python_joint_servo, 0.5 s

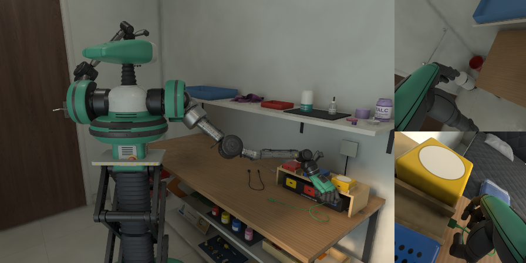R joints -20 42 81 48 -1 -64 72, -87 -856 44, 11 -11 -99, -82 -57 -3, 15, tips 17 26 107, 17 69 108, 7 43 74, -10 40 65, -22 40 58. L joints 114 20 -54 79 68 -115 48, 484 77 625, 0 0 -100, -100 0 0, 96, tips 15 12 123, 21 -106 124, 4 -106 125, -13 -107 122, -28 -104 102. Torso joints 325. Base. Camera -1098 -318 636, 97 2 -26, 2 -100 -1
right.servo_j([-0.355, 0.727, 1.409, 0.835, -0.013, -1.118, 1.253])
right.gripper.move(0.015)
right.move_thumb(0.017, 0.026, 0.107)
right.move_index(0.017, 0.069, 0.108)
right.move_middle(0.007, 0.043, 0.074)
right.move_ring(-0.010, 0.040, 0.065)
right.move_little(-0.022, 0.040, 0.058)
left.servo_j([1.988, 0.354, -0.947, 1.372, 1.179, -2.012, 0.846])
left.gripper.move(0.096)
left.move_thumb(0.015, 0.012, 0.123)
left.move_index(0.021, -0.106, 0.124)
left.move_middle(0.004, -0.106, 0.125)
left.move_ring(-0.013, -0.107, 0.122)
left.move_little(-0.028, -0.104, 0.102)
torso.move(0.325)
base.move(0.000, 0.000, 0.000)

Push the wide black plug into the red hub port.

right.servo_j([-0.414, 0.406, 1.370, 1.444, 0.040, -1.318, 1.200])
right.gripper.move(0.014)
right.move_index(0.017, 0.067, 0.108)
right.move_ring(-0.010, 0.040, 0.066)
right.move_little(-0.021, 0.039, 0.060)
left.servo_j([1.985, 0.355, -0.948, 1.374, 1.178, -2.010, 0.847])
torso.move(0.326)
base.move(0.000, 0.000, -0.001)
